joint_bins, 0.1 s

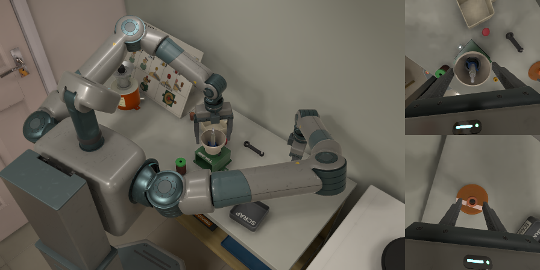R joints 107 58 -124 93 -82 71 -65, 607 -453 47, 0 0 -100, -99 -11 0, 59. L joints 115 -5 -111 95 -66 66 -51, 494 -143 143, 0 0 -100, 63 -77 0, 111. Torso joints 644. Base. Camera -386 -627 1217, 59 36 -72, 51 -86 0

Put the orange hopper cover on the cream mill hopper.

126 128 128 128 127 126 128 118 128 128 128 128 128 128 128 222 128 128 128 128
